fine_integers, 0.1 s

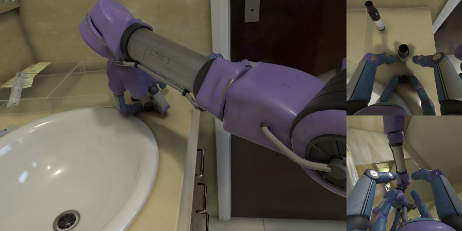R 519 37 909, 0 77 64, 69 -46 55, 60, tips 0 -40 179, 40 0 179, 0 40 179, -40 0 178. L 717 70 831, 34 -48 -81, -25 -87 42, 64, tips 0 44 179, 44 0 179, -4 -40 175, -40 -4 175. Camera 201 471 1161, 62 -58 -53, -72 -68 -11
51894,3743,90869,-4094,-10192,-21886,6033,0,-3975,17873,3971,-30,17879,-7,4018,17882,-3986,0,17837,71672,7004,83119,25933,-2240,5514,6418,0,4381,17887,4365,19,17889,-356,-3997,17497,-4016,-356,17478

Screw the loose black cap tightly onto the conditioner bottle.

51897,3777,90858,-4095,-10192,-21882,6072,0,-3985,17790,3938,-47,17834,4,4004,17887,-4079,13,17845,71588,7100,82790,25948,-2239,5478,7752,0,4387,17884,4443,19,17891,-360,-5327,17805,-5300,-357,17785
